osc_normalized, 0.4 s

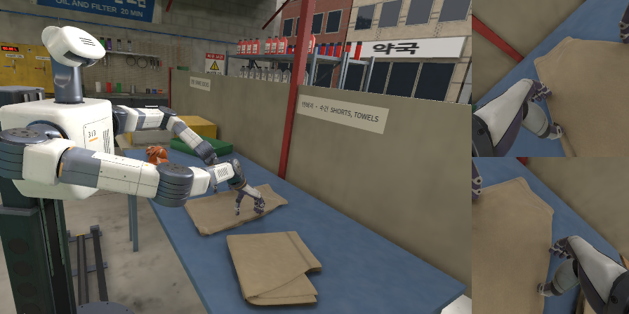R 623 179 42, 0 -1 -100, 87 49 0, 72, tips 15 3 124, 21 90 125, 4 90 126, -12 91 122, -28 92 108. L 516 372 43, 1 0 -100, -87 -49 0, 72, tips 15 -3 124, 21 -91 126, 4 -90 125, -13 -91 122, -27 -92 108. Base. Camera 550 -807 580, 1 95 -30, 100 2 8

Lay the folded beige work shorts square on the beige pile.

[-0.004, 0.003, -0.071, 0.000, 0.000, 0.000, -0.50, 0.000, 0.000, 0.000, 0.000, 0.000, 0.000, 0.000, 0.000, 0.000, 0.000, 0.000, 0.000, 0.000, 0.000, 0.000, 0.000, -0.009, -0.083, 0.000, 0.000, 0.000, -0.51, 0.000, 0.000, 0.000, 0.000, 0.000, 0.000, 0.000, 0.000, 0.000, 0.000, 0.000, 0.000, 0.000, 0.000, 0.000, 0.000, 0.000, 0.000]
